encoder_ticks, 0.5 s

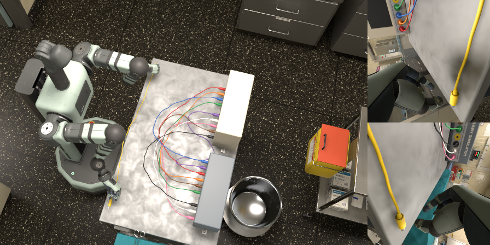R joints 108 -9 0 139 69 49 41, 367 -376 49, 1 -71 -70, 100 1 1, 8, tips 13 25 105, 13 54 106, 6 36 62, -8 34 55. L joints 108 -7 -5 139 64 53 37, 359 396 48, -1 71 -71, -100 0 1, 9, tips 13 -24 105, 13 -54 105, 6 -36 62, -8 -33 55. Torso joints 750. Base. Camera 763 -692 2026, -7 37 -92, 97 25 2
3279,1947,2044,3628,2830,2603,2516,8,13,25,105,13,54,106,6,36,62,-8,34,55,3282,1972,1994,3628,2771,2646,2465,9,13,-24,105,13,-54,105,6,-36,62,-8,-33,55,750,0,0,2048

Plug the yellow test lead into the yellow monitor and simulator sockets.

3230,1922,2031,3629,2866,2613,2587,8,13,25,105,13,54,106,6,36,61,-8,34,55,3240,1960,1986,3618,2797,2651,2515,8,13,-24,104,12,-54,105,5,-36,62,-8,-33,55,750,0,0,2048
